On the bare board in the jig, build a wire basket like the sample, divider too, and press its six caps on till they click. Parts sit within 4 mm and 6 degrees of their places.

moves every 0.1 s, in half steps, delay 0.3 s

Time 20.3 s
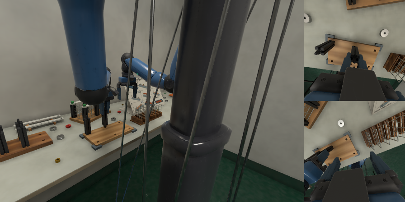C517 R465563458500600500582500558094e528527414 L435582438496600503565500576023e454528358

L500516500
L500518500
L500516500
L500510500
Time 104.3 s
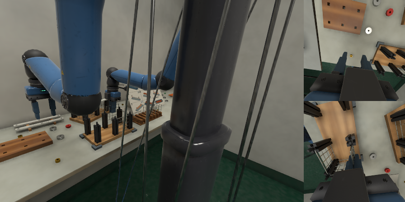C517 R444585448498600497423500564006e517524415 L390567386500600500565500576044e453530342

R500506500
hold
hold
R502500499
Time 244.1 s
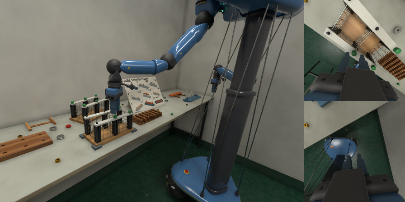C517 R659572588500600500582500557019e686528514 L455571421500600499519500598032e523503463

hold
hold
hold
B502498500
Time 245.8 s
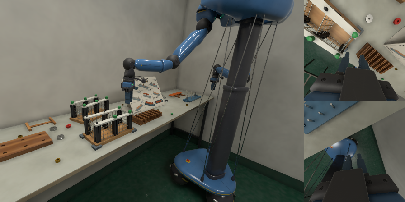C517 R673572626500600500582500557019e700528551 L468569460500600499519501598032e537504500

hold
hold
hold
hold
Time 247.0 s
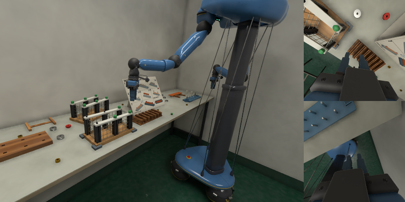C517 R677572637500600500582500557019e704528563 L472569471500600499519501598032e541504512

L534498565501504502500
L543496584501508502500
L548498595502508501500
L548498595502508501500
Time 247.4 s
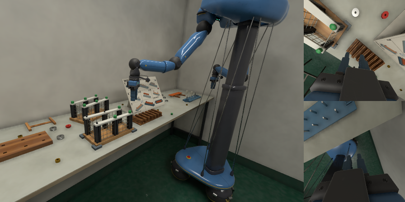C517 R677572637500600501582500557019e704528563 L474570475500600500520500598032e543507515

L548500595502508501500
L549500597502508501500
L551500596502508501500
L551498596502508501500
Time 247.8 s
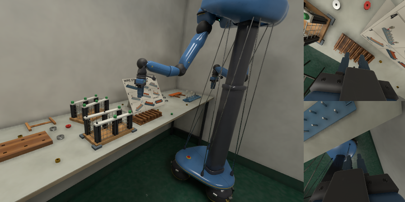C517 R677572637500600500582500557019e704528563 L484569494498600500525500597032e557520527

L549498599502508501500
L549500597502508501500
L548500595502508501500
L549498597502508501500
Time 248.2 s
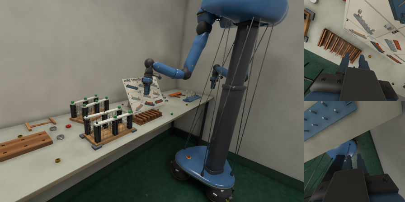C517 R677572637500600500582500557019e704528563 L495568515496600501531500595032e572527538

L549498597504508501500
L549500597504508501500
L549500597502508501500
L549498597502508501500
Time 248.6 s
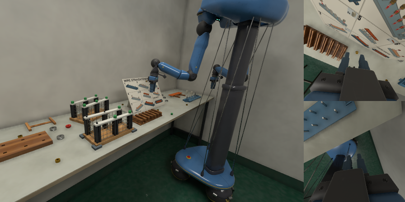C517 R677572637500600500582500557019e704528563 L504568534495600502536500593032e586529544

L547498597502508501500
L547498597502508501500
L549498597504508501500
L549500597504508501500
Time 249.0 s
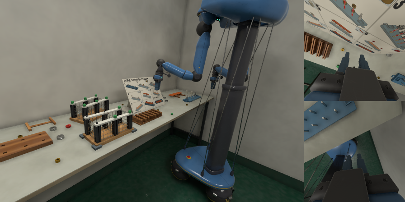C517 R677572637500600500582500557019e704528563 L517567558494600504542499591032e596530545

L548500595502508501500
L546500593502508501500
L542506588502506501500
L538512579502506501500
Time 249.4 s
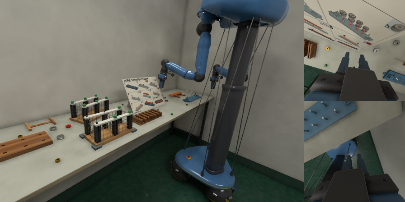C517 R677572637500600500582500557019e704528563 L527567579493600505548499588032e601530542

L531516568504506501500
L521522563502506499500
L506528561502506499500
L491530558502506501500
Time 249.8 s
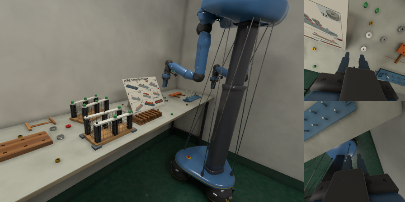C517 R677572637500600500582500557019e704528563 L537568598491599506552500585032e599530542

L472534557502506501500
L455538556502506501500
L440542555502506501500
L428544555501506504500
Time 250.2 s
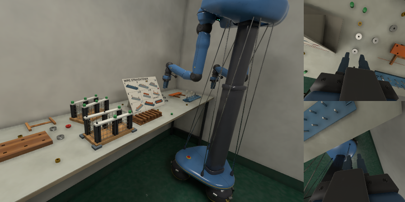C517 R677572637500600500582500557019e704528563 L539573609491599507555499583032e594530546

L421546554501506504500
L419546553503508503500
L420542550502508501500
L427538546501506502500
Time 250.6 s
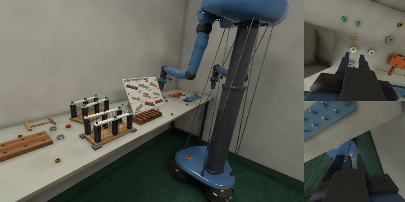C517 R677572637500600500582500557019e704528563 L526583623490599508559499580032e584528558

L445528535501504504500
L464518522
L484508509501502502500
hold
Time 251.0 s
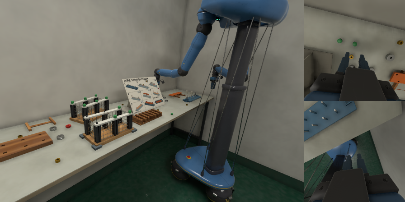C517 R677572637500600500582500557019e704528563 L509593635489599509564499577032e570522572

hold
hold
hold
hold
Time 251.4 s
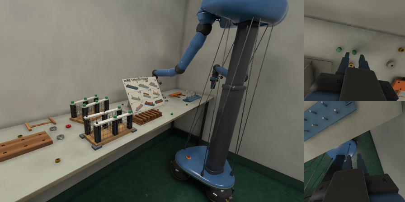C517 R677572637500600500582500557019e704528563 L504596638488599510565500576032e566519576

L499504502
L499510502
L499520502
L499528502
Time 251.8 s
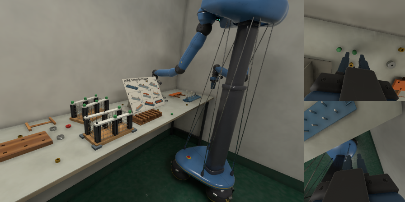C517 R677572637500600500582500557019e704528563 L504596637488599510565500576032e566519576

L499530502
L499532502
L499530502
L500526500
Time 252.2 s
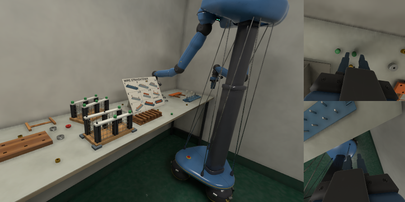C517 R677572637500600500582500557019e704528563 L504600638488599510565500576032e564518578

L502518499
L502510499500500500468
L501506498
L500502500
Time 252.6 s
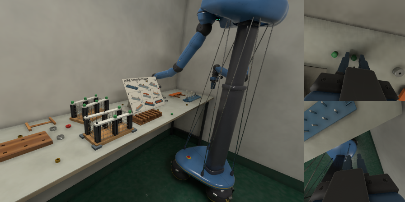C517 R677572637500600500582500557019e704528563 L504607638488599510565500576032e561516580

L500502500
hold
hold
hold
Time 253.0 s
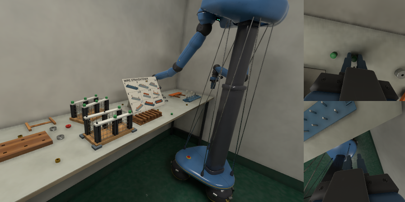C517 R677572637500600500582500557019e704528563 L504609638488599510565500576017e561515581

hold
L500486500
L500470500
L505448495
L513432488
L530428473
